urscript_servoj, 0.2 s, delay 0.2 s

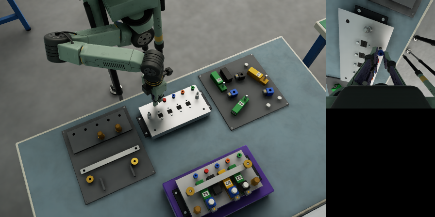R joints 83 111 -64 130 -58 94 -54, 536 -58 82, 0 0 -100, -96 -29 0, 14. Torso joints 574. Base. Camera 1079 -246 1149, -41 17 -90, 41 91 -2
servoj([1.4538, 1.9433, -1.1245, 2.2685, -1.0056, 1.6486, -0.9464])
rq_move(225)
set_torso([0.574])
set_base([0.000, 0.000, 0.0000])

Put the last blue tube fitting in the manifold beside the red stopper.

servoj([1.4538, 1.9362, -1.1321, 2.2778, -1.0146, 1.6377, -0.9409])
rq_move(255)
set_base([0.000, 0.000, 0.0002])
